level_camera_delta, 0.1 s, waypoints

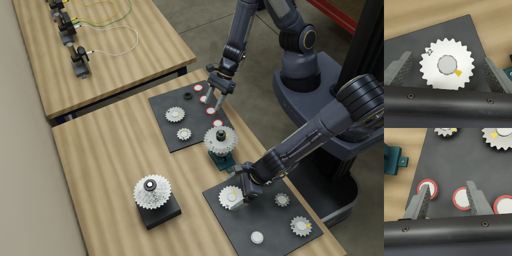R -3 1040 934, -42 77 -48, -62 14 77, 52. L 51 1065 548, -58 81 -3, -5 0 100, 101. Base. Camera 1123, -6 78 62, 100 8 0

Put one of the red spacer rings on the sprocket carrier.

R497509511515498500500 L500500500 B500500500
